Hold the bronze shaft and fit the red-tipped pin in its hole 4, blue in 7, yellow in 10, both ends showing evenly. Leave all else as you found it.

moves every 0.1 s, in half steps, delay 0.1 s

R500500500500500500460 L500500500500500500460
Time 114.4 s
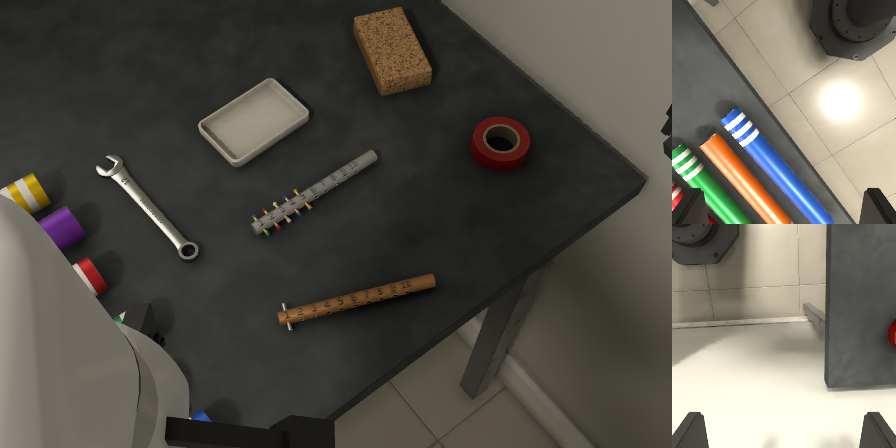C558 R575622337497600501443498582089e611537238 L474618275502600502503502400089e470536168

R490504497500504500460 L499504508500498496460
R474508494498510500460 L500510520501494492460
R449516490496520502460 L499520542503490484460
R427522486496532502460 L501528564506486476460
R407530483494540502470 L498536580506482470469
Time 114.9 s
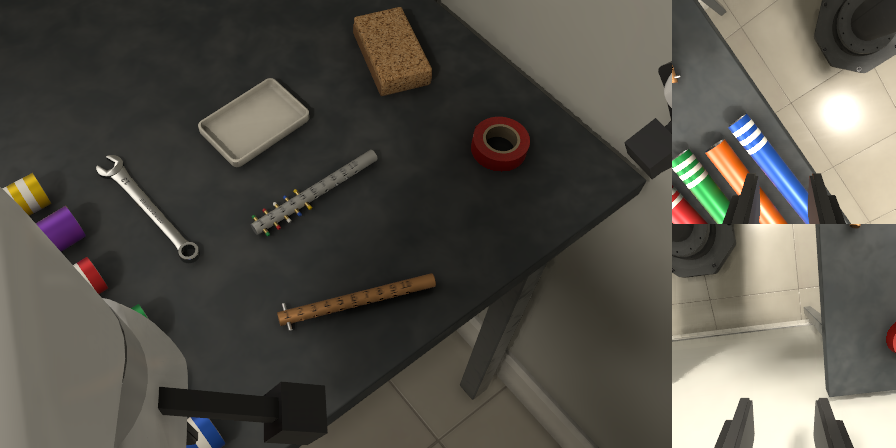C558 R566625335496600499455499589024e612537242 L474621282512599504509503400019e472537175

R395536480492544503500 L497540590507478466500
R395536484492546503500 L499542594507476464500
R394538490494548504500 L499542596507476462500
R390538500494550504500 L499544596507476462500
R395542508492552503500 L499542594509476463500
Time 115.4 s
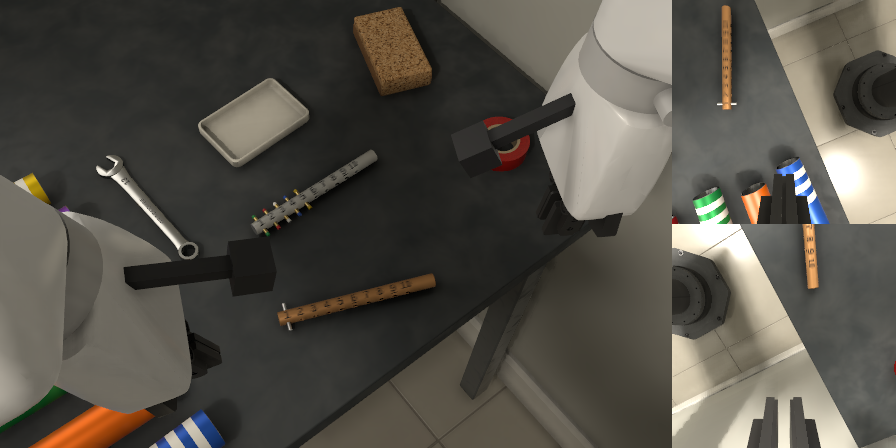C558 R540634332493600495493505600008e612539260 L474631305538592513529501404000e474543198

R396542518492554503500 L501542596509478463500
R400544523492556503500 L497544596509476463500
R401544533492556503500 L497540596509476463500
R403546535492556505500 L499540596509476463500
R403546539494556506500 L499540598507476462500
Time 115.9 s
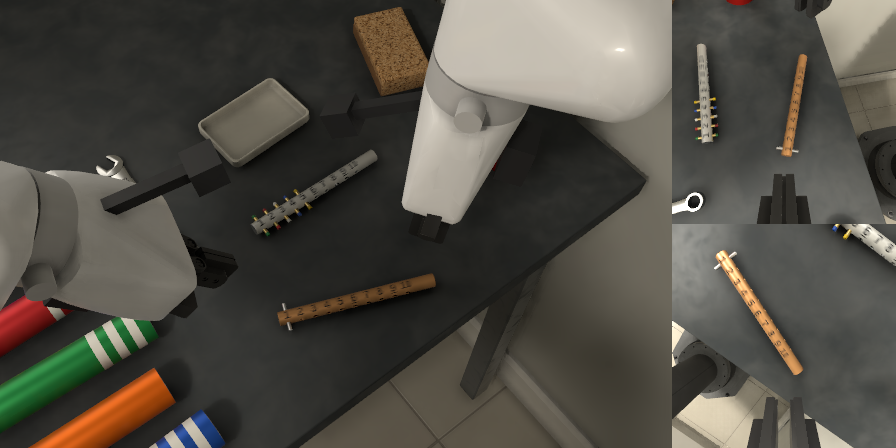C558 R515644339487599491539513591008e604551283 L475641329560575527546495411000e469557217

R403544537494558504500 L499542596507476462500
R405544537492556503500 L501540592509478465500
R407544537494554504500 L500542586509478467500
R421544532496544504500 L503544566506482474500
R436544523498530504500 L509546543505488484500
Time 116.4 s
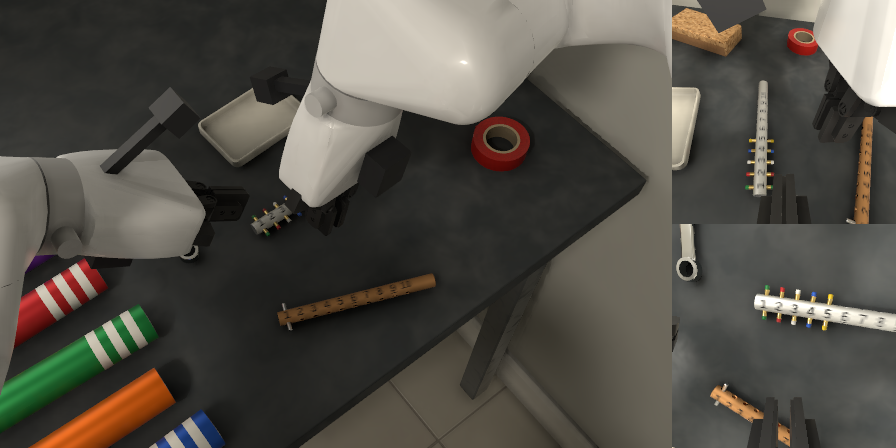C558 R492656348481598492574520564008e588567293 L475652350572556541558484420000e461576231

R463540513500516502500 L513538519505494492500e503532516
R479530508 L514528507
R490516503 L506516500
R496506502 L502508500
R502504502500502500500
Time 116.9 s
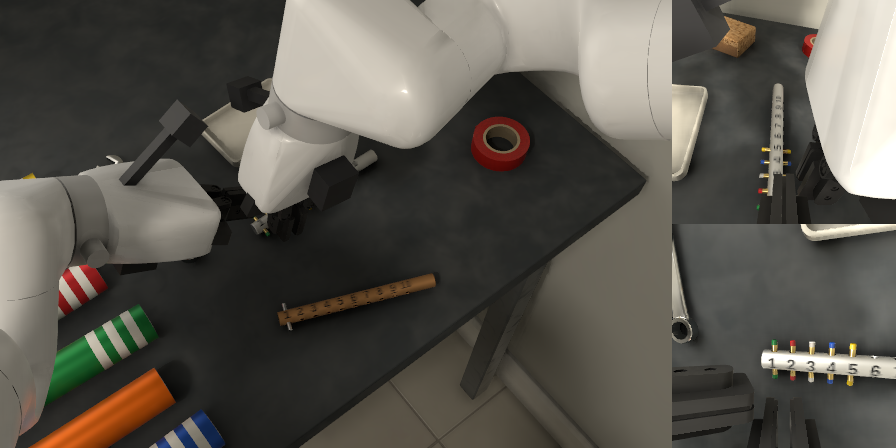C558 R487662349480598493578520559008e583573295 L477658352573552544559483421000e461581234

hold
R500498500
hold
Re496496494
Re487492485
Re482492479
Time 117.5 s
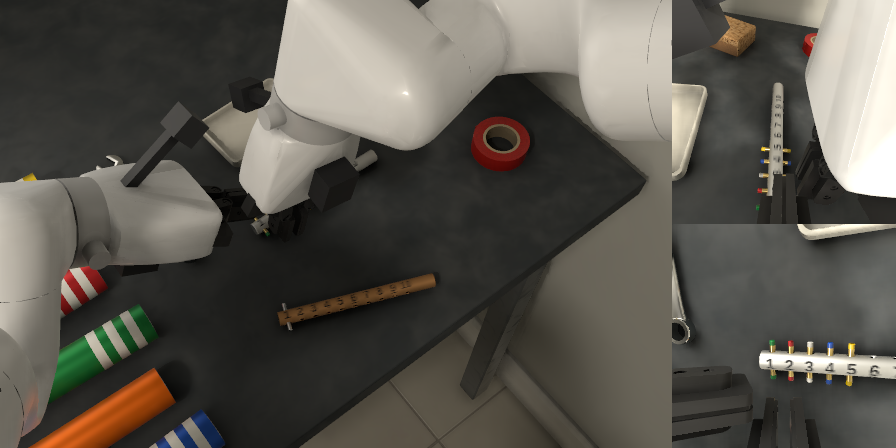C558 R487662350479598493579521558008e582572294 L477658352573552544559483421000e462581234

hold
hold
R502500502
hold
hold
hold
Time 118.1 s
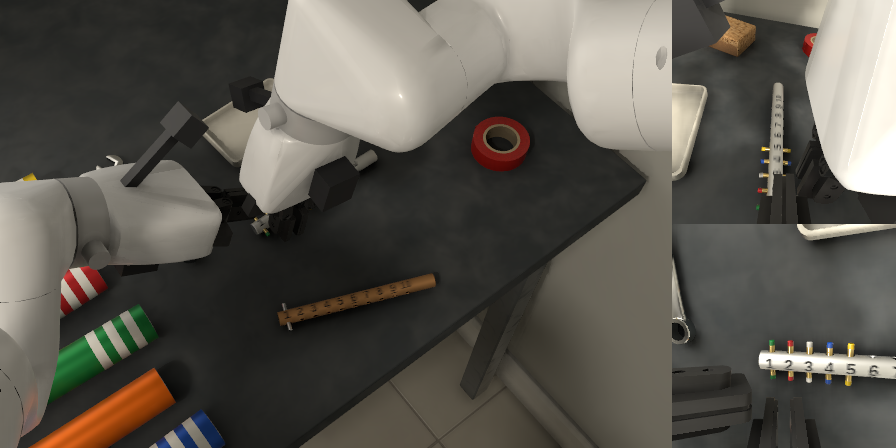C558 R487662350479598493579521558008e581572292 L477658352573552544559483421000e462581234

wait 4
R500506504 L500504504
R499510508 L499510508
R499512508 L499512508
R498508506 L500510506
R498504504 L498504504
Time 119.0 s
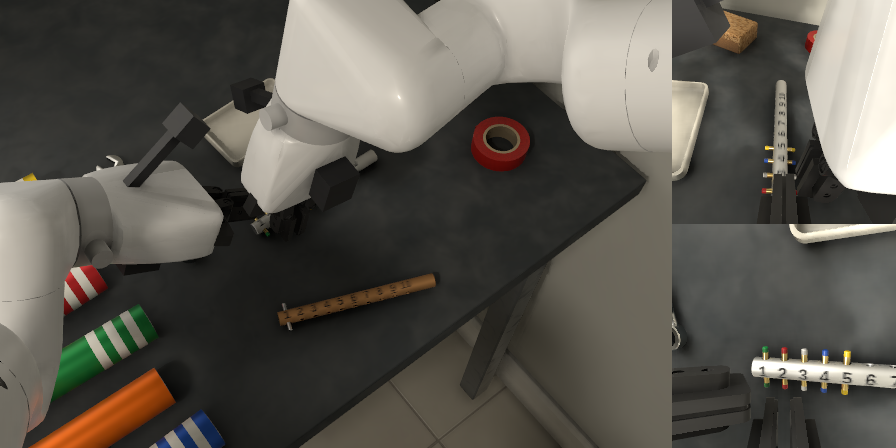C558 R487664351479598493579521558008e580573293 L477660353573552544559483421000e461583235

R500502502500498500500
L500502500
hold
hold
L500500500
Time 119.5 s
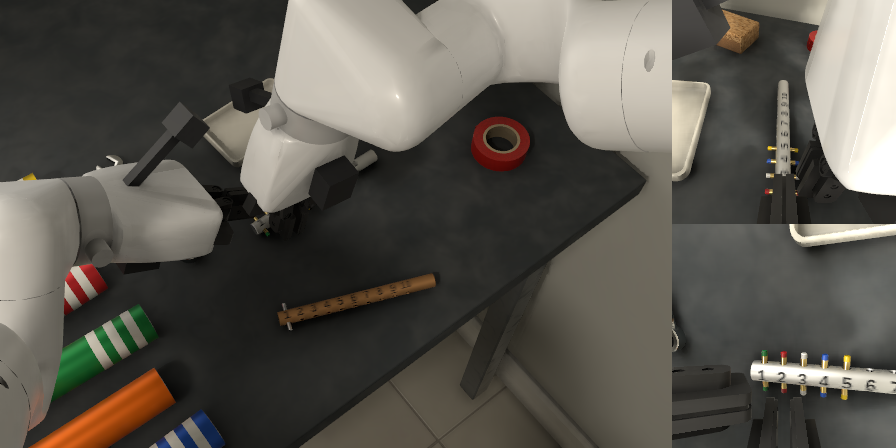C558 R487664351479598493578521559008e580574293 L477660354573552544559483421000e461583235

L500502500
R498504500 L500506500
R498510500 L502512500
R498516498 L502518500
R498518498 L502522500
R496516498 L500520502
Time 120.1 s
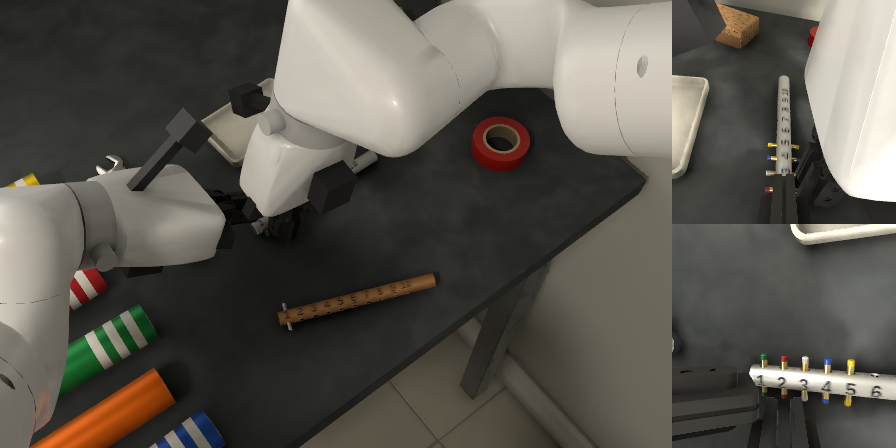C558 R486667351479598493578521559008e579575293 L477663354573552544559483421000e461585235

R496514498 L500514502
R498508500
L500504498
hold
R500500498500500500493
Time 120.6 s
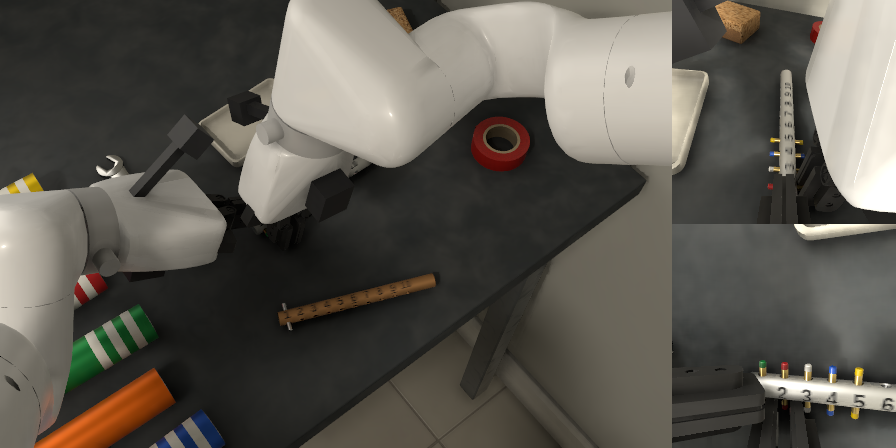C558 R486668351479598493578521559008e579576294 L477664354573552544559483421000e461586236

hold
L500504498498500500500
R500500500
hold
hold
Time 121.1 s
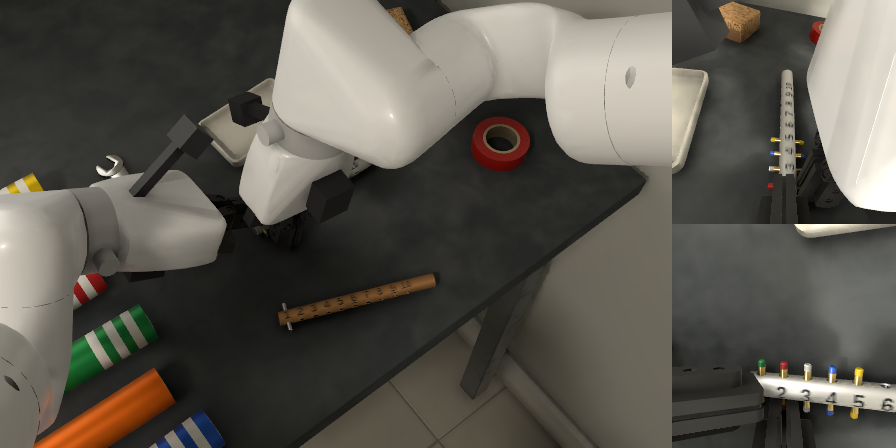C558 R486669350480598493578521559003e579576294 L477664354573552544559483421000e461586236

R502500496
R507500492
R509500487
R511500487
R513500485
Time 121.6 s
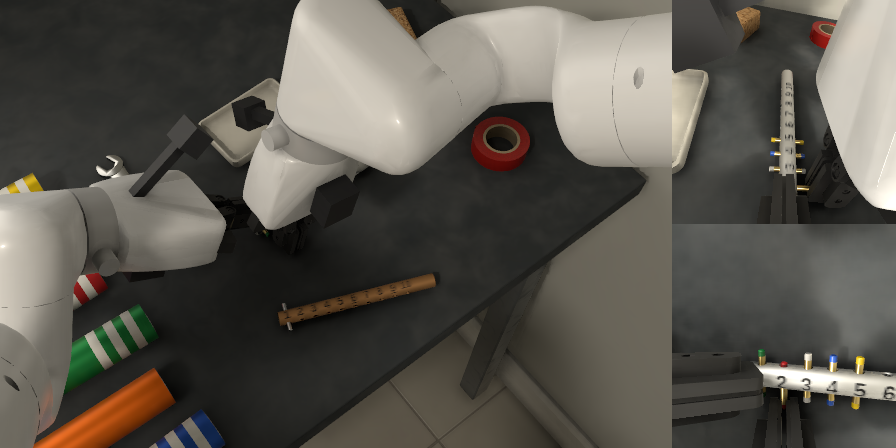C558 R487669348480598493578521559003e580573293 L477664354573552544559483421000e461586236

R513500485
R511500485
R509500487
hold
hold
